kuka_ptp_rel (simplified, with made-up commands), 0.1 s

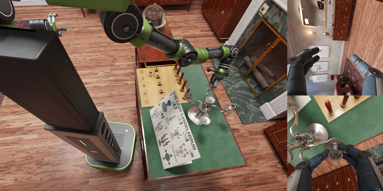R joints 61 46 36 -33 -107 -54, 309 -759 1018, -2 0 -100, 99 -17 -2, 20, tips 0 -20 143, 12 17 145, -12 17 146. L joints 14 -19 140 0 -81 0, 501 325 1233, 95 24 -18, -17 -4 -98, 80, tips 0 49 146, 12 -48 147, -12 -48 147. Torso joints 824. Base. Camera -347 -345 1817, 53 5 -85, 12 -99 2

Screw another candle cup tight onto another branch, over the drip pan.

R: PTP_REL {A1 -0.45, A2 -2.16, A3 4.13, A4 -2.75, A5 1.47, A6 -6.54}
R: GRIP(20.6)
R: SET_thumb({thumb_x 0.0, thumb_y -3.1, thumb_z 0.5})
R: SET_index({index_x 0.0, index_y 2.5, index_z 0.5})
R: SET_middle({middle_x 0.0, middle_y 2.5, middle_z 0.5})
L: PTP_REL {A1 0.11, A2 -0.03, A3 0.01, A4 0.09, A5 0.02, A6 -0.09}
L: GRIP(79.9)
